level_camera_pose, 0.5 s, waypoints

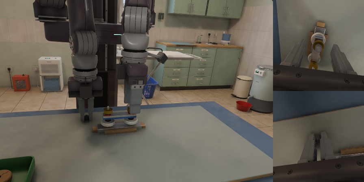R -140 284 531, 0 100 1, 96 0 27, 14. L 0 220 497, 0 100 0, 27 0 -96, 60. Base. Camera 308, 2 34 94, 100 -6 0
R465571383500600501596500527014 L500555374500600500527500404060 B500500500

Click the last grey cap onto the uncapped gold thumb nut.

R467564381500600501596500527000 L514550380500600500527500404060
